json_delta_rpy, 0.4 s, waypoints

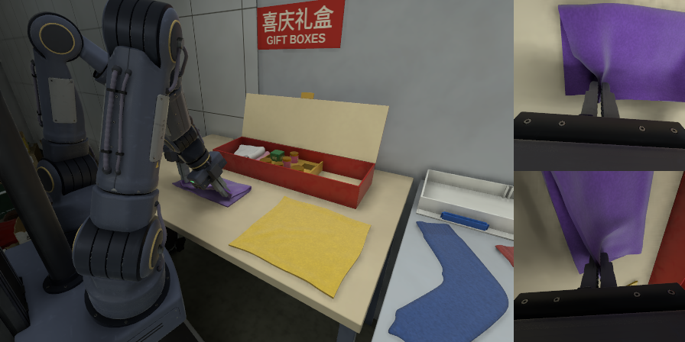R 396 -45 31, 44 -17 -88, 89 15 42, 3. L 357 123 32, 1 -11 -99, 19 -98 11, 5. Base. Camera -6 -614 433, 62 65 -44, 72 -70 -3

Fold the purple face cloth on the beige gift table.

{"right": {"position": {"x": -1.1, "y": 0.1, "z": -1.0}, "rotation": {"roll": 0.0, "pitch": -0.1, "yaw": 0.1}, "grip": 0.00}, "left": {"position": {"x": -0.8, "y": 0.4, "z": -1.3}, "rotation": {"roll": 0.6, "pitch": -0.5, "yaw": -0.5}, "grip": 0.03}, "base": {"forward": 0.0, "left": 0.1, "turn_left": 0.0}}
